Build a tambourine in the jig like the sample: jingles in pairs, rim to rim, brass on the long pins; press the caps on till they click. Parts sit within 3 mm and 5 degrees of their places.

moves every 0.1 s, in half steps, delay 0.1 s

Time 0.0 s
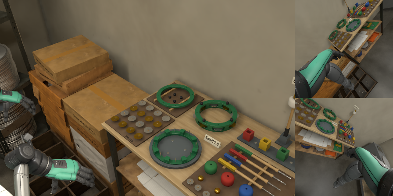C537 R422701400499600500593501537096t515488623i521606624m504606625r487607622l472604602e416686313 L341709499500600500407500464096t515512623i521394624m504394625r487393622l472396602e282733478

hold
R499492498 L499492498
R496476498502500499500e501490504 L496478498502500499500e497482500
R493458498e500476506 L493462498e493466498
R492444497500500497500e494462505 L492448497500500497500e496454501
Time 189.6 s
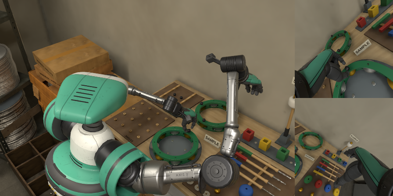C537 R570675471499600500574500567096t515488623i521606624m504606625r487607622l472604602e537680390 L529761524500600500419500441014t515473625i515433626m507457571r490460565l478461558e434711552

L480486488m500500502l501500501
L474490485
L477496488e490492506
hold
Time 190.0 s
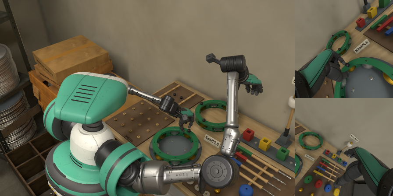C537 R570675471499600500574500567096t515488623i521606624m504606625r487607622l472604602e537680390 L525758521500600500419500441014t515473625i515433626m507457573r490460566l479461560e432710553

L497500497
hold
hold
L500502500
L500506500
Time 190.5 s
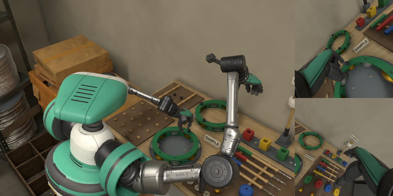C537 R570675471499600500574501567096t515488623i521606624m504606625r487607622l472604602e537680390 L524758521500600500419500441014t515473625i515433626m507457574r490460566l479461560e432709554

L500514500
L498520501
R500500500 L497528503
L495534504
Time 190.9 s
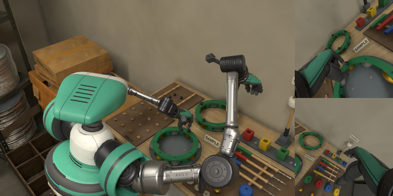C537 R570675471499600500574500567096t515488623i521606624m504606625r487607622l472604602e537680390 L524759521501600500419501441013t515473625i515434625m507457574r490460566l479461560e432710554

L496534501
Li500496501
hold
L496532501i500495502
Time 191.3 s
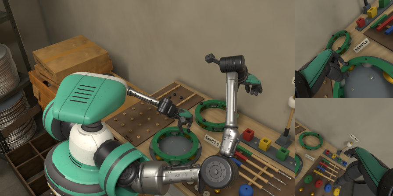C537 R570675471499600500574500567096t515488623i521606624m504606625r487607622l472604602e537680390 L524760521503600501419503441012t515473625i515436624m507457574r490460566l479461560e431710554

Li499494503
hold
L494532500i499493503
Li499492502
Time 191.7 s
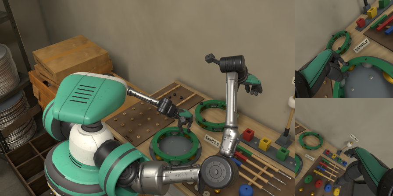C537 R570675471499600500574500567096t515488623i521606624m504606625r487607622l472604602e537680390 L525760521503600501419503441012t515473625i515436625m507457574r490460566l479461560e431711554

Li499492502
Li499491502
hold
Li499491502
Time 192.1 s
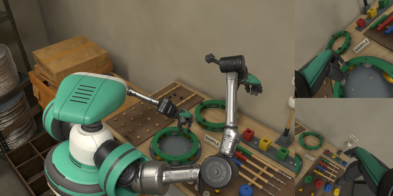C537 R570675471499600500574500567096t515488623i521606624m504606625r487607622l472604602e537680390 L524760521503600501419503441012t515473625i515435625m507457574r490460566l479461560e431711554

Li499491502
L497534503i499490502
L498536501
L501536502
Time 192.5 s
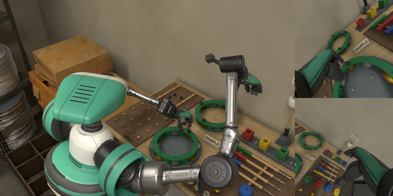C537 R570675471499600500574500567096t515488623i521606624m504606625r487607622l472604602e537680390 L524760521503600501419503441013t515473625i515434625m507457574r490460566l479461560e431711554

L501538502
L501538502i499490502
Li499489502
hold
Li499488502
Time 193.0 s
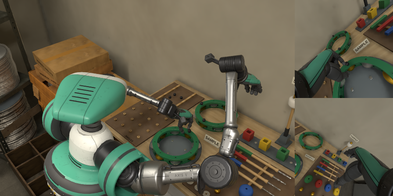C537 R569675471500600500574500567096t515488623i521606624m504606625r487607622l472604602e537680390 L525760521504600501420504441012t515473625i515435625m507457574r490460566l479461560e432711554

hold
L498530501
L498514501i500487502
L497498515
L492488546498496504500
L487484580500494503500i499495500e464484520
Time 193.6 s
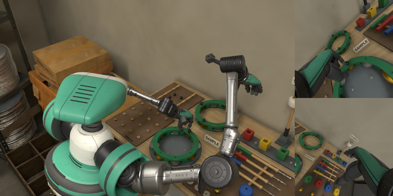C537 R570675471499600500574500567096t515488623i521606624m504606625r487607622l472604602e537680390 L525760521502600501419502441014t515473625i515433626m507457574r490460566l479461560e431710554

L482486599500492503500i500507499e454484523
L480494606498492501500i500510499e454492520
L480500609500492500500i500508499e453498519
L481502611500492500500e458498515
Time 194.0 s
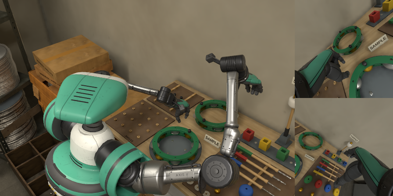C537 R570675471499600500574500567096t515488623i521606624m504606625r487607622l472604602e537680390 L522757538500600500422500437017t515473625i515427626m507457574r490460566l479461560e423708558

L481502611500490500500
L480500609500490500500
L479500608500490500500
L480500609500490500500
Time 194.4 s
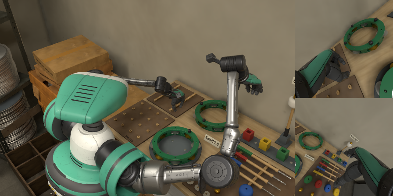C537 R570675471499600500574500567096t515488623i521606624m504606625r487607622l472604602e537680390 L518757563500600500427500432014t515474625i515433626m507457574r490460566l479461560e415708561

L480502609502490499500e483496504
L480504609502492499500
L480504609503492500500
L480514603501492502500
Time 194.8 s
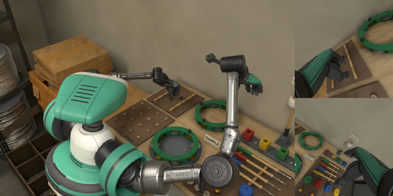C537 R570675471499600500574500567096t515488623i521606624m504606625r487607622l472604602e537680390 L514757586500600500431500427014t515474625i515433626m507457574r490460566l479461560e411708562

L483528594500492500500
L485538575500492500500
L492540546
L496532520502498499500
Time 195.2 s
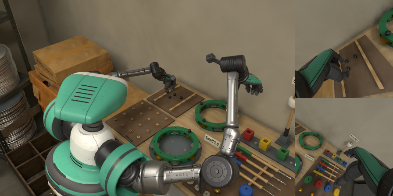C537 R570675471499600500574500567096t515488623i521606624m504606625r487607622l472604602e537680390 L511761604500600499435499424014t515474625i515433626m507457574r490460566l479461560e414710561

L498518504502498499500
L500506500
hold
hold
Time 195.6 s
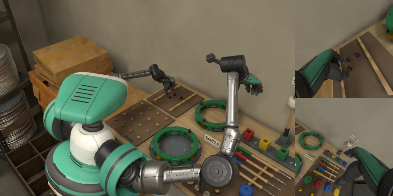C537 R570675471499600500574500567096t515488623i521606624m504606625r487607622l472604602e537680390 L511766609500600500437500423014t515474625i515433626m507457574r490460566l479461560e414712561

hold
L500512500
L500524500
L502530499e506506498
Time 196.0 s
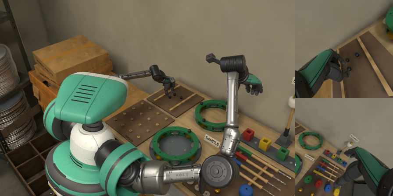C537 R570675471499600500574500567096t515488623i521606624m504606625r487607622l472604602e537680390 L511768609500600500437500423014t515474625i515433626m507457574r490460566l479461560e415713560

L502528499e504504499
L500516500
hold
hold
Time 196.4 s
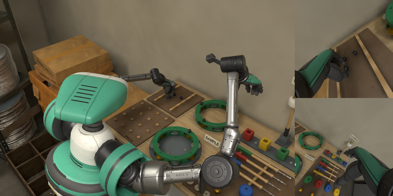C537 R570675471499600500574500567096t515488623i521606624m504606625r487607622l472604602e537680390 L511772609500600500437500423014t515474625i515433626m507457574r490460566l479461560e415714560

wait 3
L498502501
hold
hold
L499500498t499497500i500504500
L499498498t500495500i501506500
L498498501t500495500
L500498500t500495500i501507500
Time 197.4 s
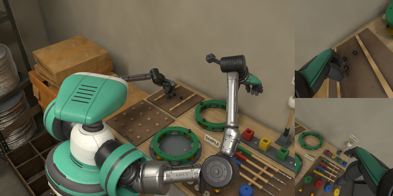C537 R570675471499600500574500567096t515488623i521606624m504606625r487607622l472604602e537680390 L511772609500600500437500423010t515471625i515435626m507457574r490460566l479461560e415714560

Lt500498499i500503499
Lt500494498i500507498m500500499r500500498l500500499
L500498500t501492497i501507497m500500497r500500497l500500497
Lt500493498i501505498
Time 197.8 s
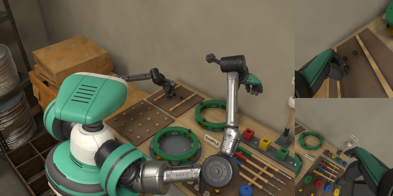C537 R570675471499600500574500567096t515488623i521606624m504606625r487607622l472604602e537680390 L511772609500600500437500423005t515468624i516440626m507457574r490460566l479461560e415714560

Lm500500497r500500497l501500497
Lt500496499i500504499m500500497r500500497
L500496500t500497500m500500497l500499498
L500484500r500499498
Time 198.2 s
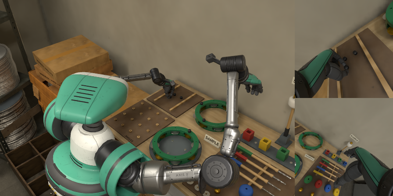C537 R570675471499600500574500567096t515488623i521606624m504606625r487607622l472604602e537680390 L511772609500600500437500423003t515467624i516441625m507456570r490460562l479461556e415714560

L500466497i501503499
L501442483500502500500
L504428465500504500500
L510438434500506500500
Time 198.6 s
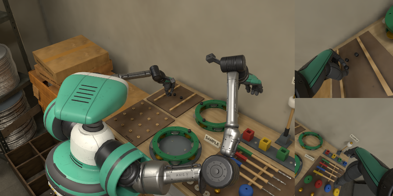C537 R570675471499600500574501567096t515488623i521606624m504606625r487607622l472604602e537680390 L511768608500600500437500423004t515468625i516441625m507456568r490459560l478460555e414712561

L513458410500506500500e485480505
L517482394500506500500t501495498i500504499e491486502
L517492391500506500500
L516502389498506501500t501494498i500505499m500499499r500499499l500500499
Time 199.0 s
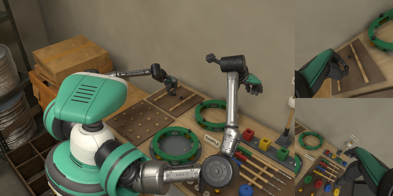C537 R570675471499600500574500567096t515488623i521606624m504606625r487607622l472604602e537680390 L513756591501600501433501425004t515467624i516440625m507456568r490459560l478460555e411707562

L516500389498506501500i501507499m500499498
L516500389498508501500t501494499i501507498r500499498l500500498
L516500389498508501500m500500498e525496495
L516500389500506500500e530494493
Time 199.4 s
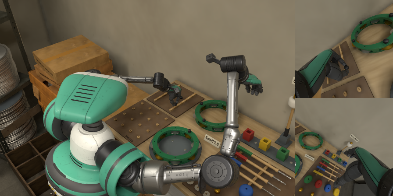C537 R570675471499600500574501567096t515488623i521606624m504606625r487607622l472604602e537680390 L516756568500600501430501429004t515467624i516441626m507456566r490458559l478460554e413708561

L516498389500506500500t501493498r500500499l501499499e533498490
L517498388498508501500e541500486
L516500389498508501500e545502482
L516500389500508500500e550502478
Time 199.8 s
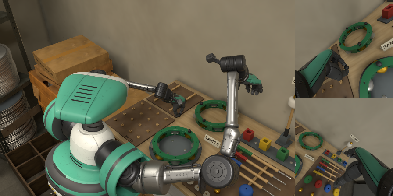C537 R570675471499600500574500567096t515488623i521606624m504606625r487607622l472604602e537680390 L519756545500600501427500432003t515467624i516441625m507456565r490458558l479459552e420708559

L516498389499506498500t500496499i500503499m500500501r500500501l500501501e555502475
L516500389498506501500l500501502e559502471
L516498389498506501500m499500502r500500502e560502465
L516498389500508500500e561502461
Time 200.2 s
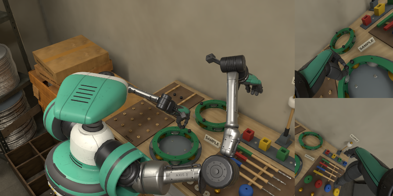C537 R570675471499600500574501567096t515488623i521606624m504606625r487607622l472604602e537680390 L522757522500600500423500436004t515467624i516440625m507456566r490458558l479459553e431708554

L516500389499506498500e562502455
L514504393498506501500
L513502405
L508508430500504500500
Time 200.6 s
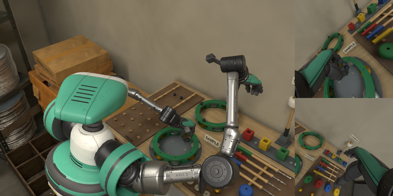C537 R570675471499600500574501567096t515488623i521606624m504606625r487607622l472604602e537680390 L525757502500600500421500439004t515467624i516440625m506456567r490458560l478460554e444708545

L505512456
L502508480
hold
L500500500
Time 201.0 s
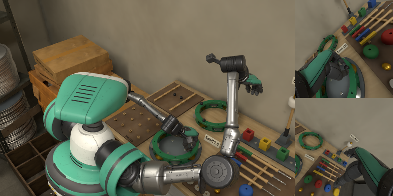C537 R570675471499600500574500567096t515488623i521606624m504606625r487607622l472604602e537680390 L527759488500600500419500441004t515467624i516440625m506456567r490458560l478460554e450710539

hold
hold
L500502503
L500506503
L500508503
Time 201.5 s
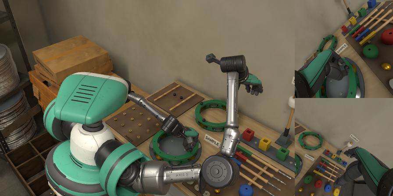C537 R570675471499600500574500567096t515488623i521606624m504606625r487607622l472604602e537680390 L527759489500600500419500441004t515467624i516440625m506456567r490458560l478460554e450710539

L500508500
L500508500
L499508498
L500508500
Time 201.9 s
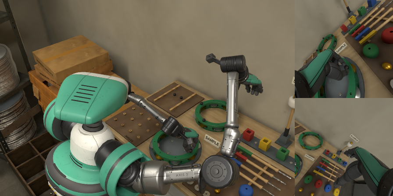C537 R570675471499600500574500567096t515488623i521606624m504606625r487607622l472604602e537680390 L527761489500600500419500441004t515467624i516440625m506456567r490458560l478460554e450711539

L500508500
hold
hold
hold
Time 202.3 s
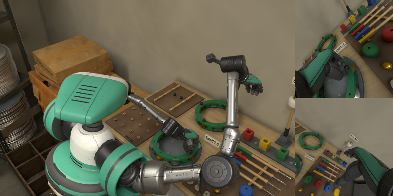C537 R570675471499600500574500567096t515488623i521606624m504606625r487607622l472604602e537680390 L527762489500600500419500441004t515467624i516440625m506456567r490458560l478460554e450712539

Lt500498500i500502500
Lt500501500i500501500
Li500499500
Lt500502500i500498500
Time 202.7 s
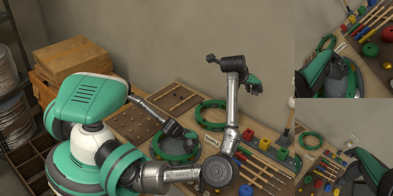C537 R570675471499600500574500567096t515488623i521606624m504606625r487607622l472604602e537680390 L527762489500600500419500441005t515468624i515440626m506456567r490458560l478460554e450712539

Lt500502500i500497500
Lt500503500i499497500
Lt500504500i499496500m500500502r500500502l500500502
Ll500500503
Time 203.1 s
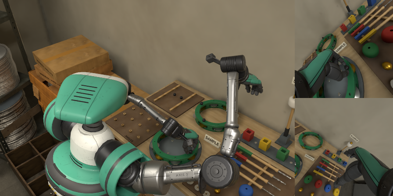C537 R570675471499600500574500567096t515488623i521606624m504606625r487607622l472604602e537680390 L527762489500600500419500441009t515470624i515437626m506456567r490458560l478460554e450712539

Li500497500m500500502r500500503
Lm500500502
Lm500500502r500500502l500500502
Lm500500502r500500502
L499496498m500500502
L499488498m500500502r500501501l500501501
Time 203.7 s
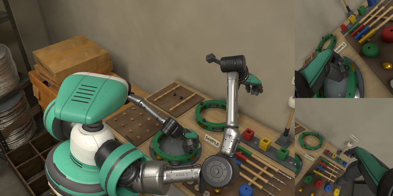C537 R570675471499600500574500567096t515488623i521606624m504606625r487607622l472604602e537680390 L527762489500600500419500441013t515473624i515433626m506456571r490458564l478460558e450712539

L496480498m500500502
L489480493r500501501l501501501e500486503
L482486489e498488501
L479492484m500501501e498494501
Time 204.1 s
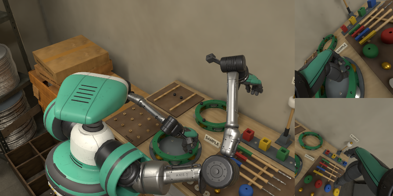C537 R570675471499600500574500567096t515488623i521606624m504606625r487607622l472604602e537680390 L526760489500600500419500441014t515473624i515433626m506456573r490459565l478461559e450710539

L480496486
hold
hold
hold
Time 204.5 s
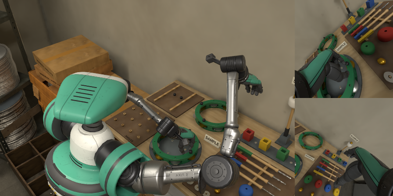C537 R570675471499600500574501567096t515488623i521606624m504606625r487607622l472604602e537680390 L522759486500600500419500441013t515473624i515433626m506457574r490459566l479461560e450710539

hold
L500504500
L500508500
L500514500
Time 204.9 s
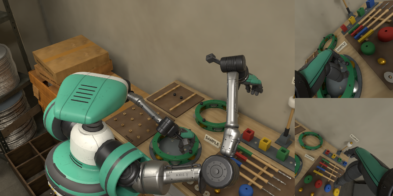C537 R570675471499600500574500567096t515488623i521606624m504606625r487607622l472604602e537680390 L522759486500600500419500441013t515473624i515433626m506457574r490459566l479461560e450710539

L498520501
L497530503
L496536501
L496536501
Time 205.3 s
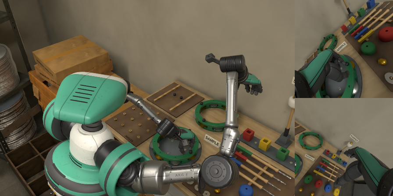C537 R570675471499600500574500567096t515488623i521606624m504606625r487607622l472604602e537680390 L523760486502600501420502441012t515473624i515435625m506457574r490459566l479461560e449711540

Li499497501
Li499496502
Li499495502
L494530500i499494503
L494516500i499493503
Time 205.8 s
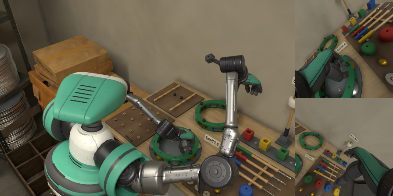C537 R570675471499600500574500567096t515488623i521606624m504606625r487607622l472604602e537680390 L523760487503600501420503441011t515473624i515437624m506457574r490459566l479461560e449711540

L497500505i499493503
L499490535498498507500i499493502
L501484572498496504500e466484534
L502486595498496501500i500501499e454484545
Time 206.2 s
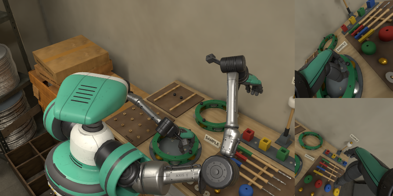C537 R570676471499600500574500567096t515488623i521606624m504606625r487607622l472604602e537680390 L522759489500600501420501440014t515473624i515431627m506457574r490459566l479461560e448711541

L502492604500494500500i500503499e448490544
L501500609500494500500i500503499e447498540
L504498610500494500500i500502499e449496536
L504500610500494500500e451498532
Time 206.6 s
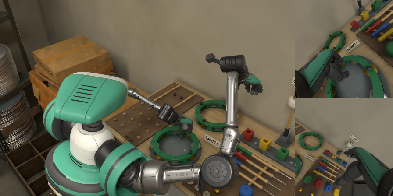C537 R570675471499600500574500567096t515488623i521606624m504606625r487607622l472604602e537680390 L523757510500600500422500438014t515473624i515432626m506457574r490459566l479461560e438708550

L503500608500494500500e458498525
L501500609502492499500
L503500608502492499500
L503500608500492500500
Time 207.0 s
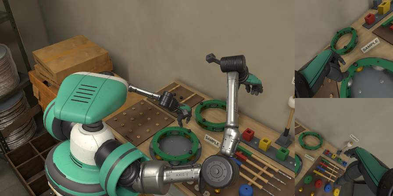C537 R570675471499600500574500567096t515488623i521606624m504606625r487607622l472604602e537680390 L524757529500600500424500435013t515473624i515434625m506457574r490459566l479461560e429708556

L503500608501494502500
L501502607501494502500e481496508
L503500608502492499500e487494506
L503500608502492499500
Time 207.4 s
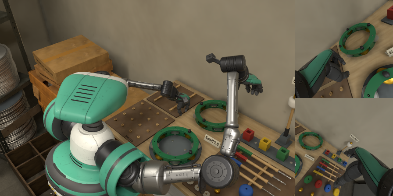C537 R570675471499600500574500567096t515488623i521606624m504606625r487607622l472604602e537680390 L525757552499600500428500431013t515473624i515434625m506457574r490459566l479461560e424708558

L501500607502492499500
L501500607500494500500
L501502607500494500500
L501506607500494500500
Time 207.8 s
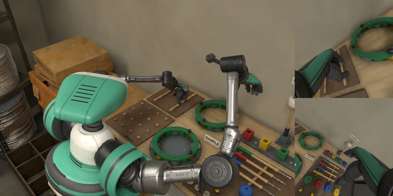C537 R570675471499600500574500567096t515488623i521606624m504606625r487607622l472604602e537680390 L526757577500600500432500427013t515473624i515434625m506457574r490459566l479461560e423708558

L503510602502494499500
L502522595502494499500
L503536581502494499500
L503540553
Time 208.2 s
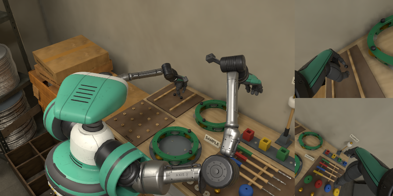C537 R570675471499600500574500567096t515488623i521606624m504606625r487607622l472604602e537680390 L527760599500600500435499424013t515473624i515434625m506457574r490459566l479461560e429710555

L501536526
L501520507
L500508500
hold
